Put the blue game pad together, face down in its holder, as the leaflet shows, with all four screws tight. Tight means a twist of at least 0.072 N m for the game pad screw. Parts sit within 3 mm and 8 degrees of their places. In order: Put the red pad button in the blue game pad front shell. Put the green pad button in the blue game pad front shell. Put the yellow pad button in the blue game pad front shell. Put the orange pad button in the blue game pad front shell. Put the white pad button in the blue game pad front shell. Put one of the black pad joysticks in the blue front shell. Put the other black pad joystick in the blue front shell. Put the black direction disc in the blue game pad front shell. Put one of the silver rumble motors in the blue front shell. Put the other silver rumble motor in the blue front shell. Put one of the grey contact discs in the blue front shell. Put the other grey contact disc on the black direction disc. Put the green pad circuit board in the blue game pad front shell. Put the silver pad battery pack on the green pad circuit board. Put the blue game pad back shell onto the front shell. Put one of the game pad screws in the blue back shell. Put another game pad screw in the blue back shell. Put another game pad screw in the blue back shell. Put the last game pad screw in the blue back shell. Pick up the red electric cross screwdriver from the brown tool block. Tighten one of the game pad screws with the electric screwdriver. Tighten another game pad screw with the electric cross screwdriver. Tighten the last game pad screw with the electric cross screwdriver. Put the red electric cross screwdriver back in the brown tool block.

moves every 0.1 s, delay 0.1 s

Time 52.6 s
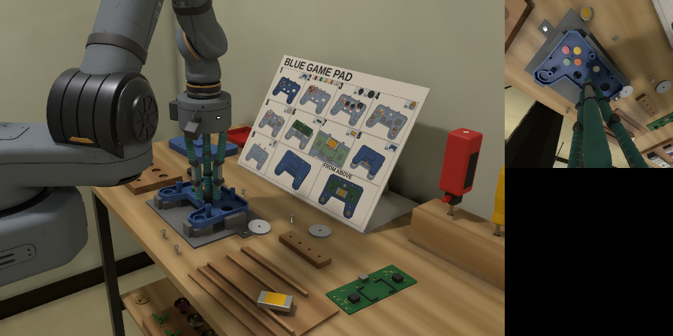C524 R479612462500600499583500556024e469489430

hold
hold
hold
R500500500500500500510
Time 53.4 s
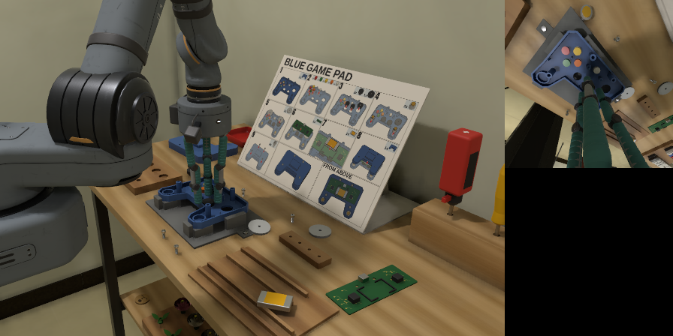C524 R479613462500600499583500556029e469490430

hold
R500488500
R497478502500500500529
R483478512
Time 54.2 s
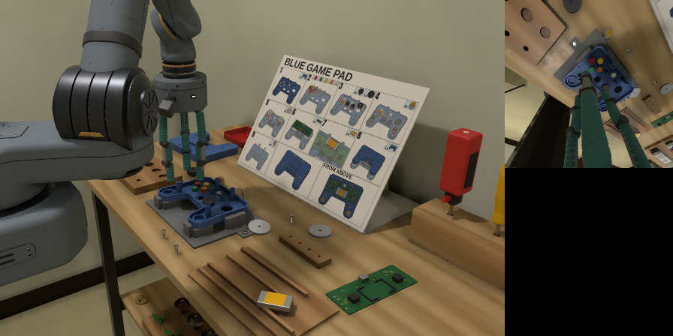C524 R465604473501600499583500556057e461486431

R454500533
R453500534
R454500533
R454500533
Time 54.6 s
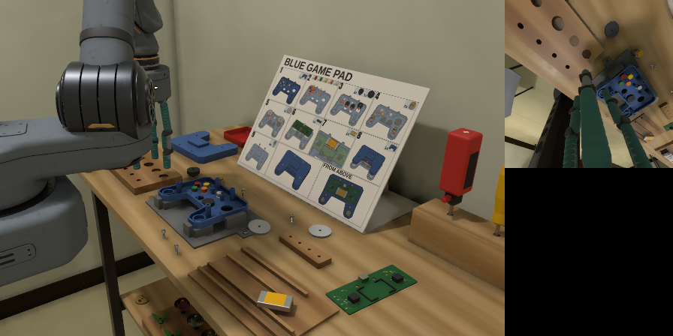C524 R445604487501600499583500556058e450489443

R454500533501500501500
R454499534
R455499534
R454500533
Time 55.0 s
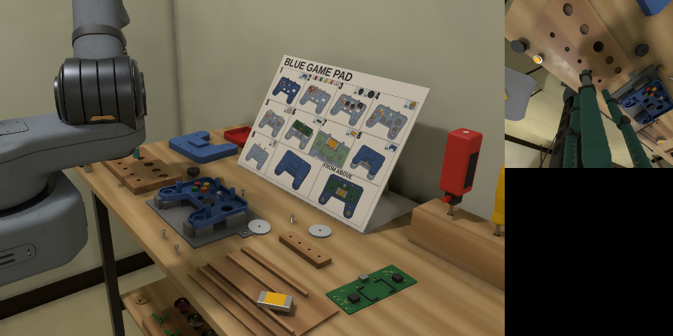C524 R426604502500600499583500556058e439493455

R454501533
R454501533
R455502533
R458506531
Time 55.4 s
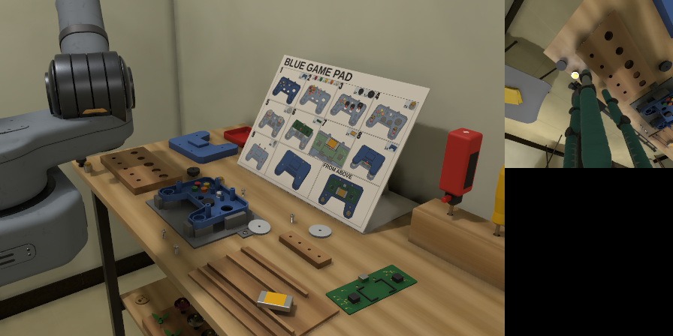C524 R406604516500600499583500556058e425499467

R464511527
R479516516
R493518506
R500511501
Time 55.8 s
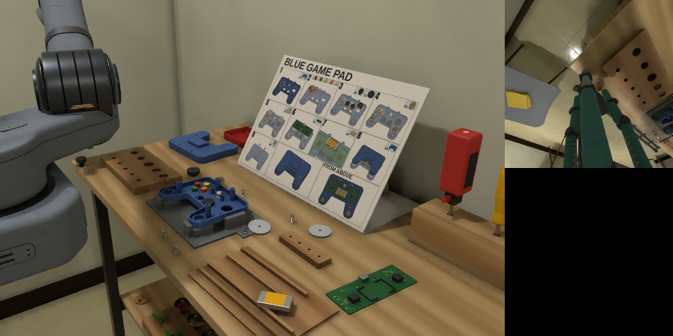C524 R394610525501600499583500556058e414508476

hold
R500500500
hold
hold
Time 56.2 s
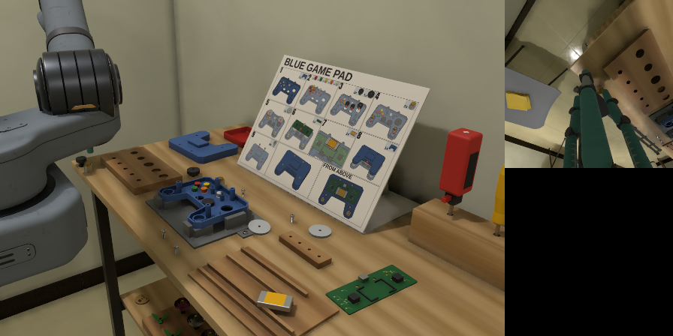C524 R394611525500600500583500556058e414509477

hold
hold
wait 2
R500506501500500500478
R500513502
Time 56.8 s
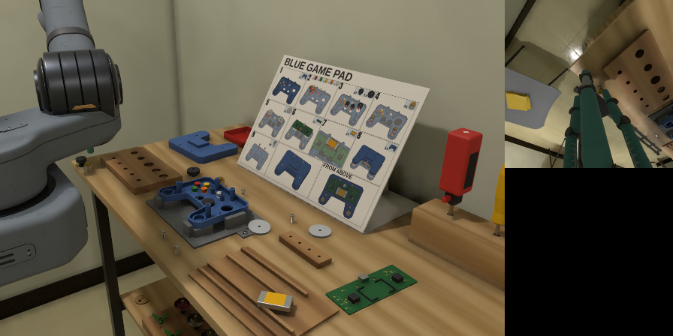C524 R394612525500600500583500556056e414510477

R500516502
R500513501
R500508500
R500504500500501501484
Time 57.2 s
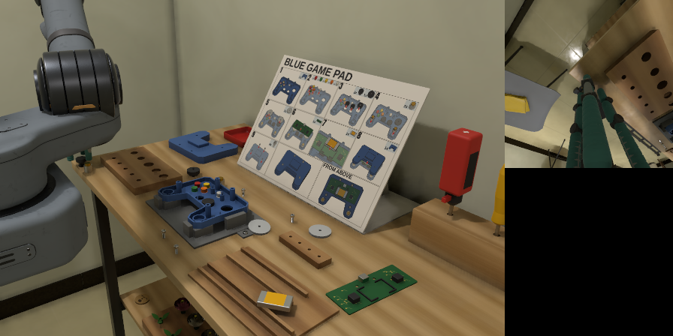C524 R394618526500600500583500556036e413513478

R500501500500500501500
R500500500
hold
hold
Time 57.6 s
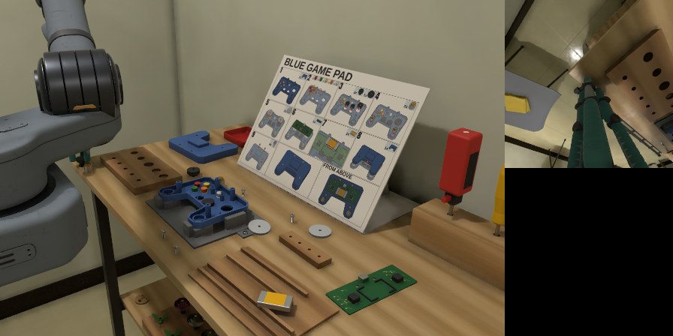C524 R394618526499600500583501556025e414513479

R500500500501500500494
hold
hold
R500488500
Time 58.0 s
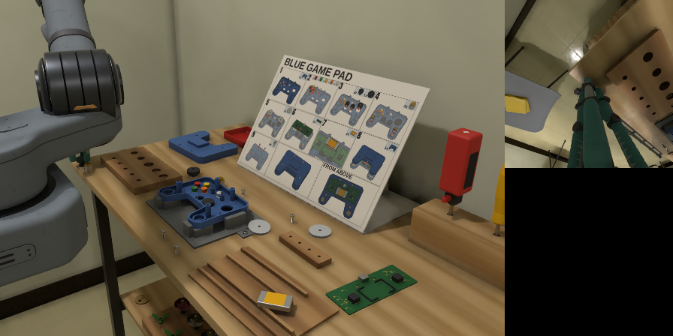C524 R394618526499600501583500556025e414513478

R501475499
R510464492
R521463484
R533471477
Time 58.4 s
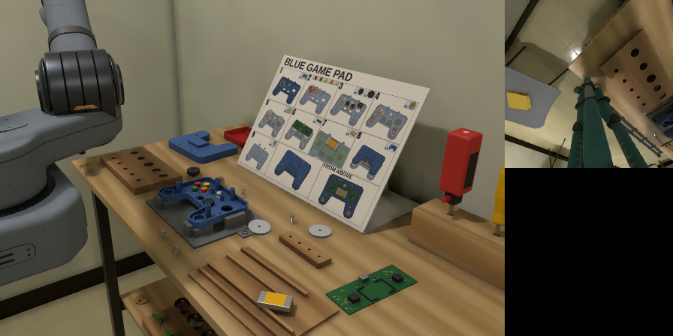C524 R396607524499600501583500556025e416507475

R542483472e532480474
R546494469
R547499467498500500500
R547500467
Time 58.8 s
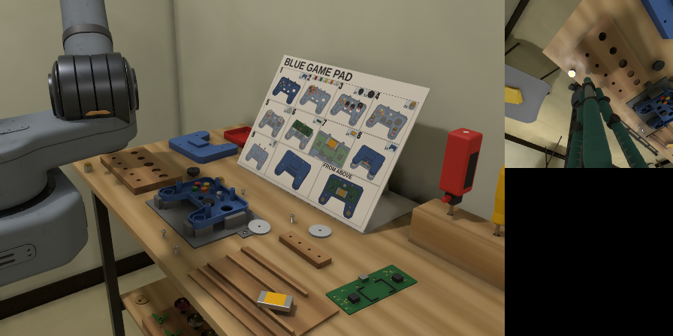C524 R414600512499600501583500556025e429497463

R547500468
R546500468
R546501468
R546501468
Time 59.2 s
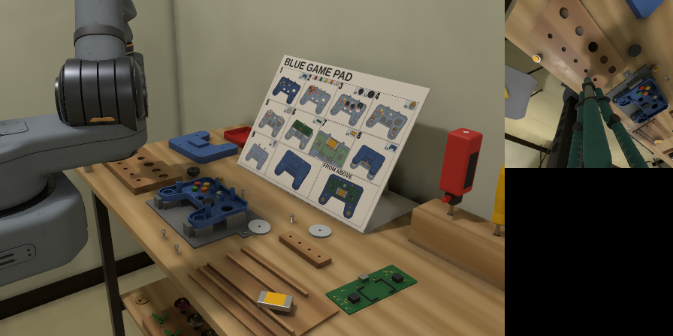C524 R434600498499600501583500556025e442491452

R546500469
R547500469
R547500468
R546501468
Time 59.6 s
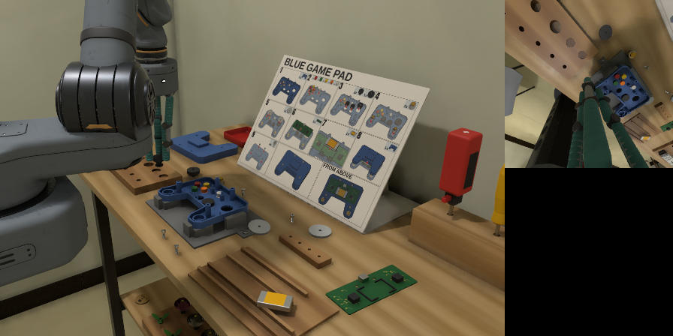C524 R454600484499600500583501556025e453487441

R545503469
R539510473
R531517479
R518520488
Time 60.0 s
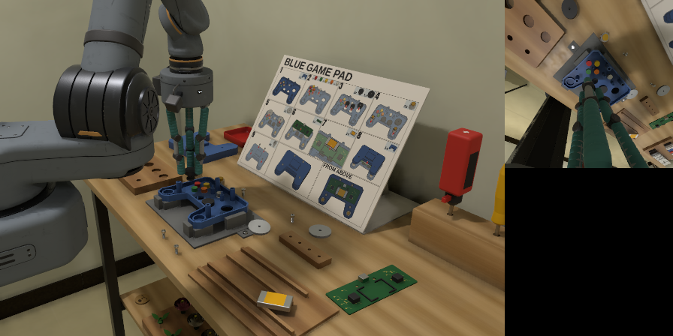C524 R471603471499600500583501556025e463486431

R506519497
R500512500
hold
hold
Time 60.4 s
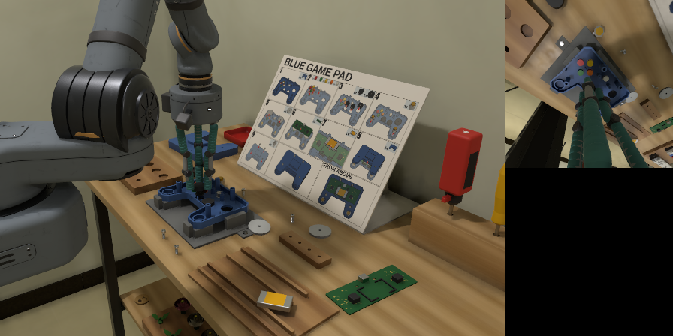C524 R474610470499600500583501556025e466489434

hold
hold
hold
hold
R500502500500500499500
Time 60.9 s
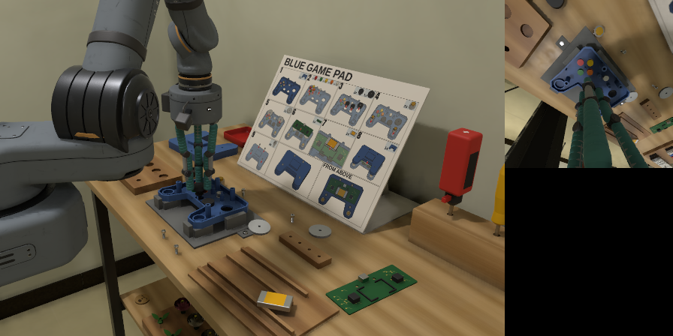C524 R474610469499600500583501556025e466489434

R500505501
R500506501
R500506500
R500506499
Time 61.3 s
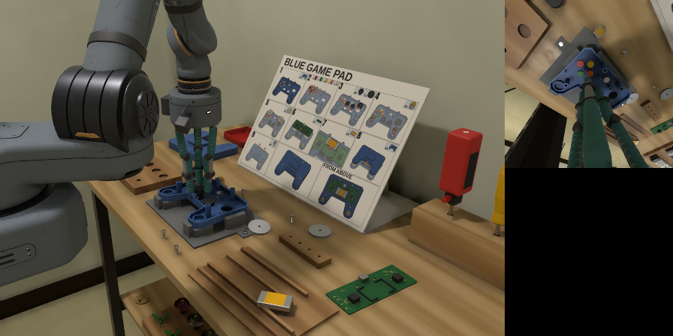C524 R474612470500600500583500556025e466490435

R500507500
hold
hold
hold
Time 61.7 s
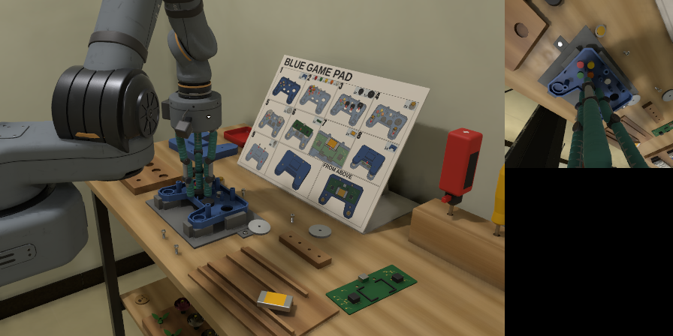C524 R474613470500600500583500556025e466491436

R500500500500500499510
R500500500500500500504
hold
hold
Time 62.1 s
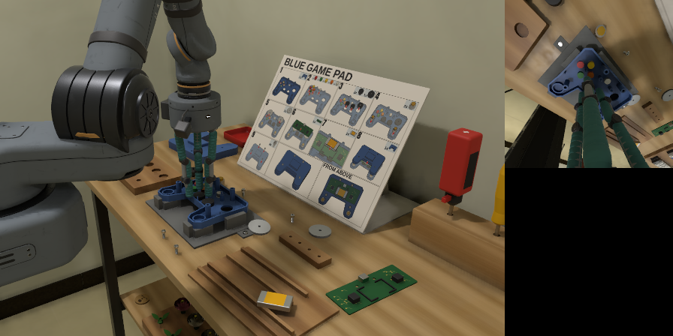C524 R474613470500600500583500556029e466491436

hold
hold
R500489500
R500478502500499500536
R497477516500493500500
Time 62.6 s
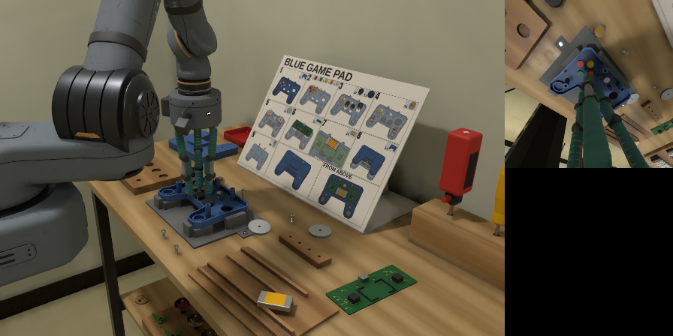C524 R474610470500600500583500556029e466490435

R493484531500486500500
R491492541500483499500
R491497544500483499500
R491499544500483500500
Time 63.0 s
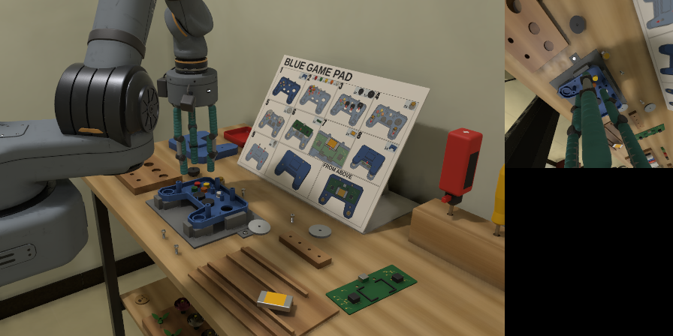C524 R471604483500600500570500571053e463489438

R492501544500483500500
R492503544500483500500
R492506543501483500500
R493512536501484500500
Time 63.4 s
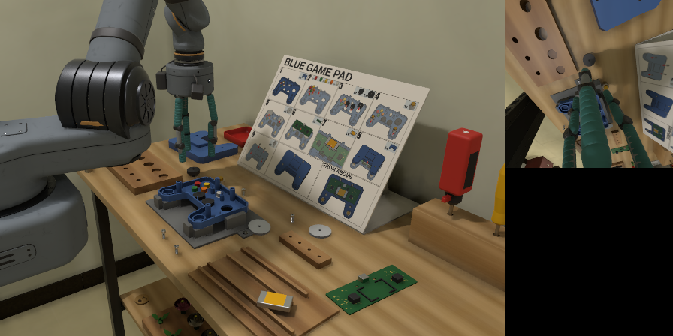C524 R468605502500600499550501587065e461495453

R495518527501487499500
R497519515501492499500
R499516505501496500500
R501509500
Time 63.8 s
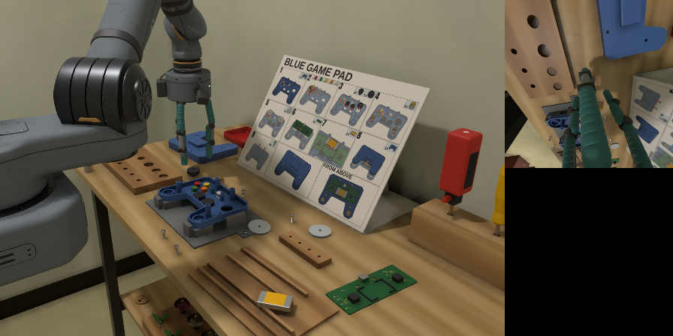C524 R466613512500600499534501594065e459504464

hold
R500500500501500500500
hold
hold
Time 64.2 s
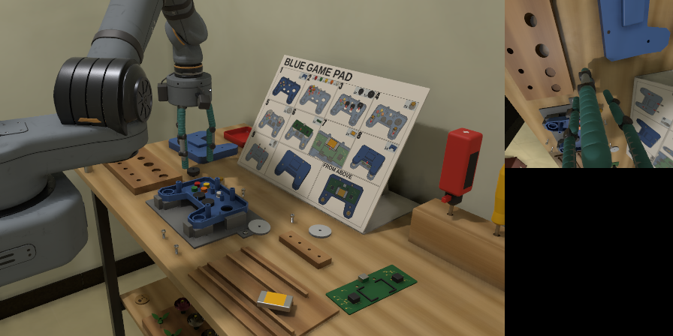C524 R466614511500600500534500594065e459505464

hold
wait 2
R500506500500500499477
R500512499
R499515499500500500500
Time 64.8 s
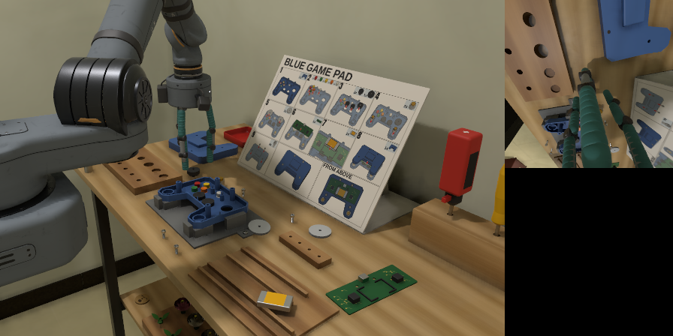C524 R466616511501600500534500594062e459506465

R500513500
R501508500500501500500
R501503500500501500480
R500501500
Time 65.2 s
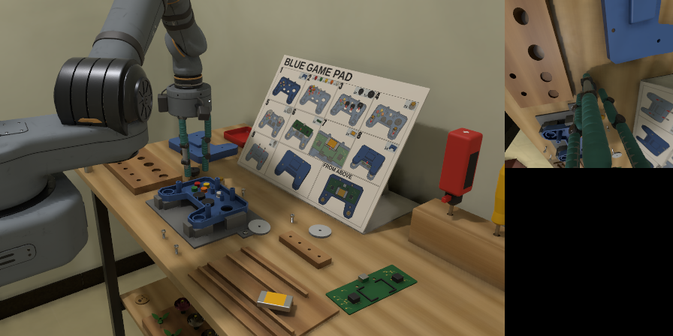C524 R466620511501600500535500594041e460508466

R500501500500499500500
hold
R500500500
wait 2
R500488500
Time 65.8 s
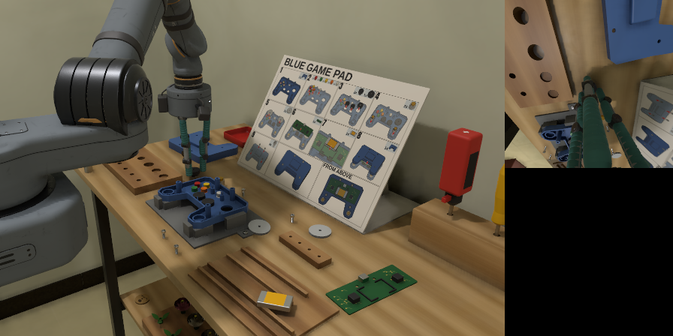C524 R466620511501600500534500594030e460508466

R500475498
R504465489e502480479
R509464479
R515471467
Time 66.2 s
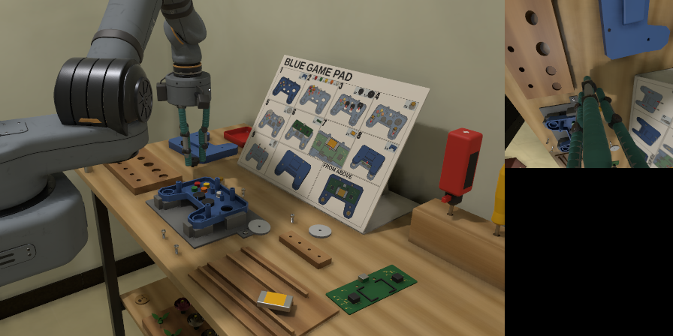C524 R467609508501600500534499594030e460500458

R518482457
R520492453499500500500
R521498452
R521500452
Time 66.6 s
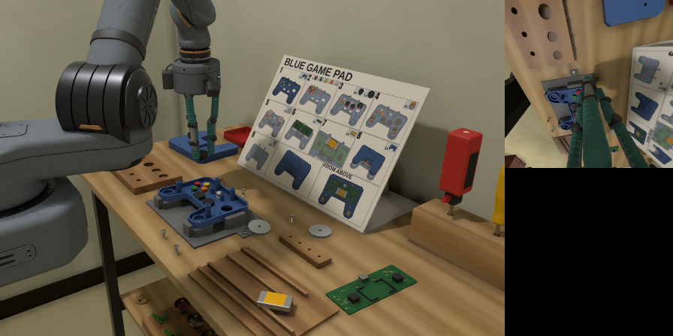C524 R475602490501600501534499594030e465491442

R521501451499500500500
R521501451
R520503453
R518509459
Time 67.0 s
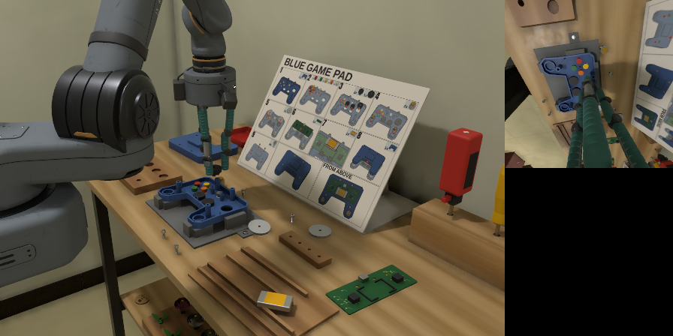C524 R483602472501600500534499594030e469487431

R514514468
R508517482499500499500
R503517494
R500511500
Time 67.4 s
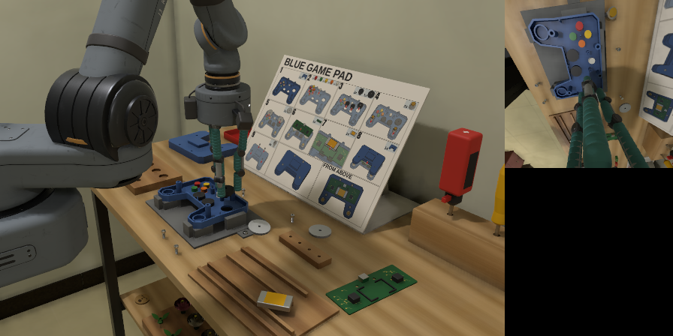C524 R489607458501600500534500594030e473487424

hold
hold
hold
hold
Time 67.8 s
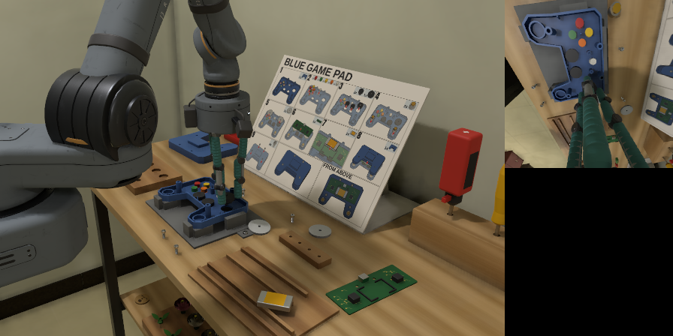C524 R489610458502600500534500594030e473488426

hold
hold
R501505500
R501509499500501501500
R500510499
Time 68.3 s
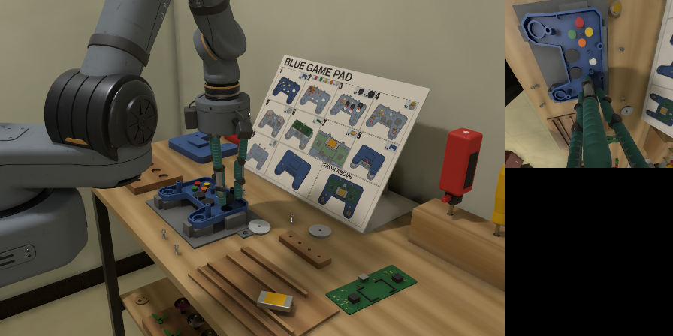C524 R489612458502600499534500594030e473489426

R500507500
R500506500
R500506500
hold
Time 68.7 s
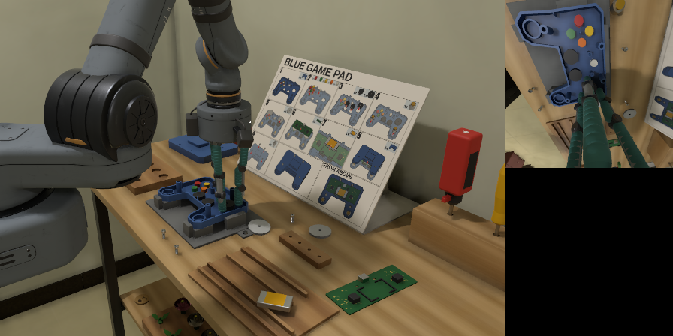C524 R489615458501600499535500594030e475491428

hold
R500501500500500500510
R500501500499500500505
hold
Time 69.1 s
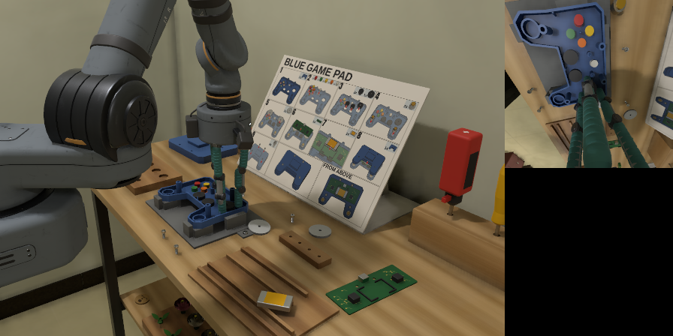C524 R489615458501600499535500594032e475491429

hold
hold
hold
R500484500
R499471502501501500516
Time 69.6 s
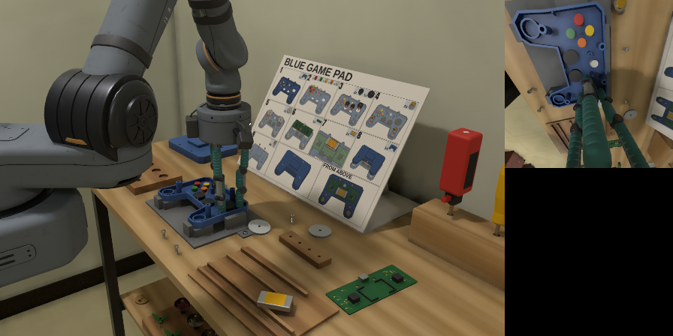C524 R489615458501600499535501594035e475492429

R497472514501508500500
R496482527500515500500
R495492536499519501500
R494497538499520501500
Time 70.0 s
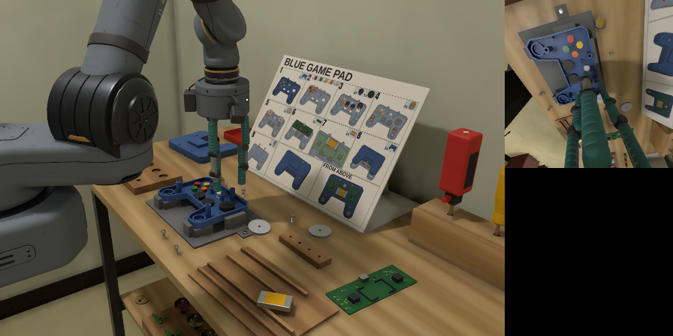C524 R488605466501600500549500587051e472487427

R494499538500520500500
R495500538501519500500
R495501539501519500500
R495503538501519500500
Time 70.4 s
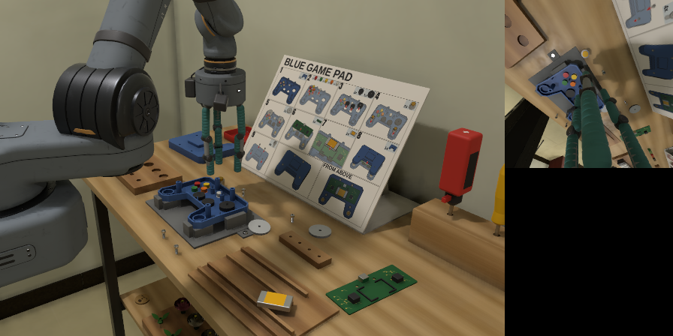C524 R486604482500600499572501569051e471491438

R495507534501518500500
R496512528501516500500
R498515516501511499500
R500516506501506499500
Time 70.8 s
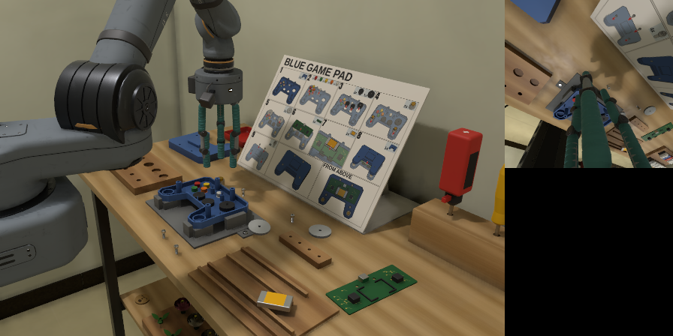C524 R484608495499600499587501549051e470497450

R500510500e502507500
hold
hold
hold
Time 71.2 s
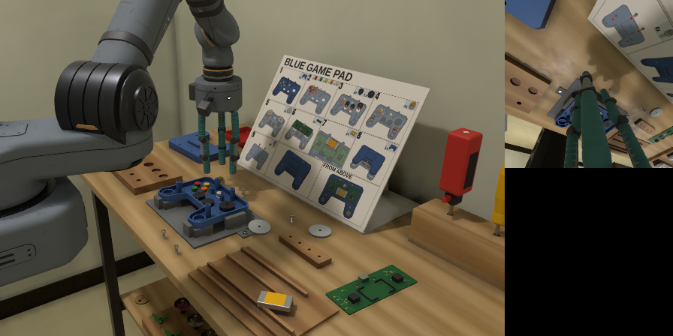C524 R484612496500600500589500546051e470500452

hold
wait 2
R500500500500502500479
R500500500500504500500
R500500500500504500500
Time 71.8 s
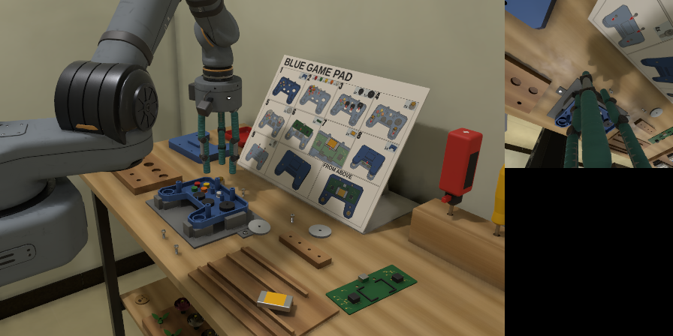C524 R484612496500600500590500545047e470500451

R499500500500504500500
R499500500500505500500
R499501500500505500500
R500508500
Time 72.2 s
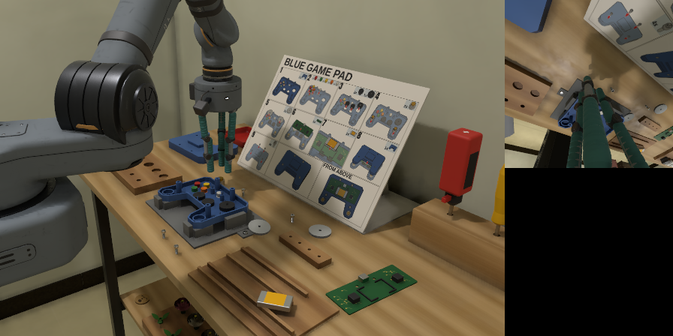C524 R484612496500600500592500538030e470500452

R500516500
R500519500
R500516500
R500510500500501500500
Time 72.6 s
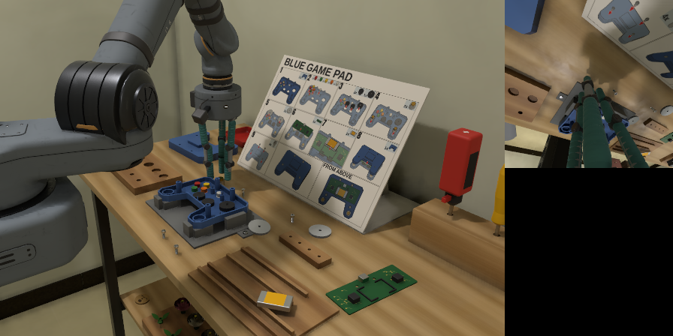C524 R483618496500600500593500537030e471504454

R501504500500501500484
hold
R500500500500499500500
hold
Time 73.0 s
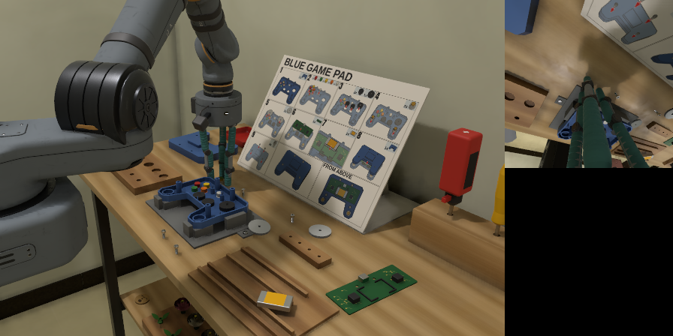C524 R484620496500600500593500536027e471504455

hold
hold
R500500500500500500495
hold
hold
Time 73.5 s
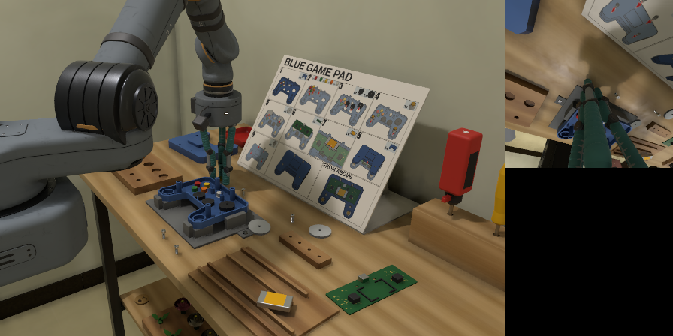C524 R483620496500600500593500537019e471504455

R500488500
R500475498500499500500
R498465488500493500500
R496463475500487500500
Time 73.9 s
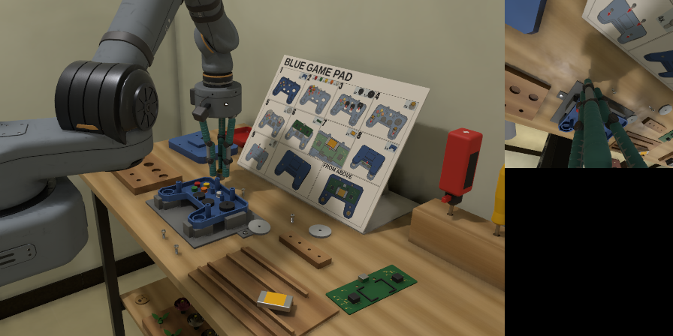C524 R483613495500600500592500539019e471501453

R495471460499484500500
R493483450499483501500
R492493446499483501500
R492498445499483500500
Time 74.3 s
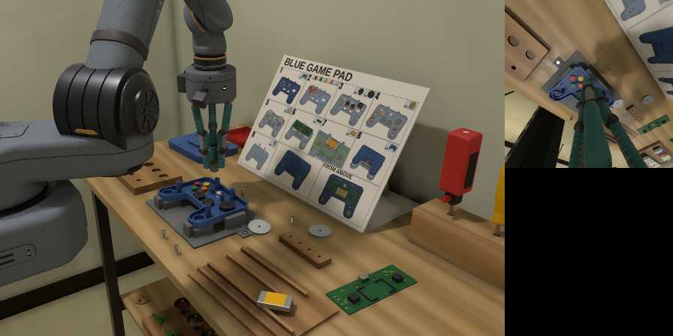C524 R481602475500600501579499562019e468487432

R493501444498483500500
R493503445498483501500
R493507450498484501500
R494511457499486500500
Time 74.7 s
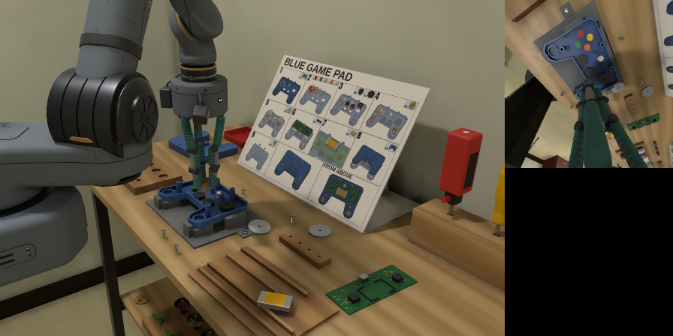C524 R478603454501600500563500578019e466483420

R496515474499491500500
R499516491499496500500
R500512499
hold
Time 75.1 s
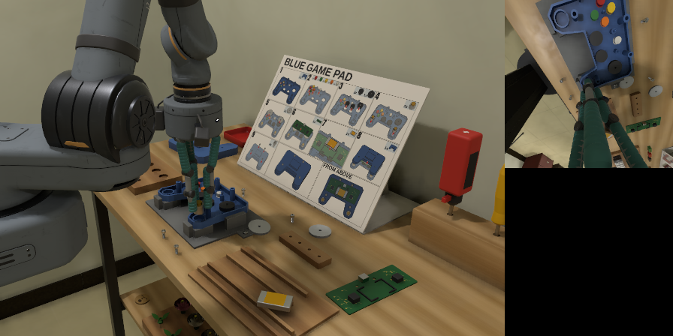C524 R476609445501600499554501584019e467483418

hold
R500499500
hold
hold
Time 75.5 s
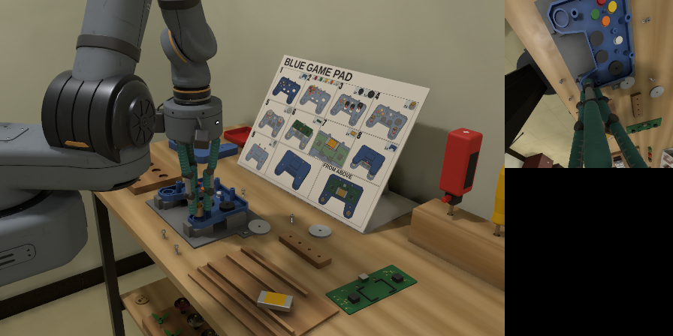C524 R476609445501600499554500584019e467483418

hold
hold
R500502500500499501500
R500505501
R500507501
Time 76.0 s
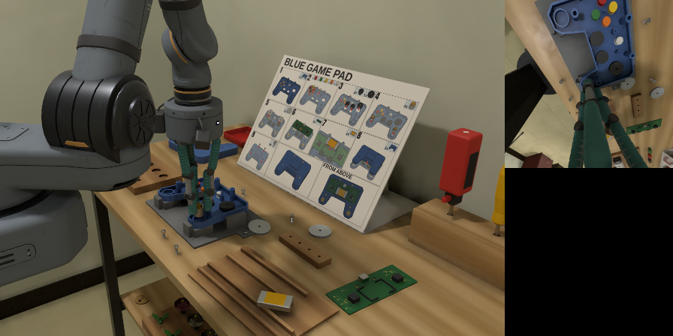C524 R476610445500600499553501585019e467484418

R500507500
R500506500
R500506500501500500500
hold
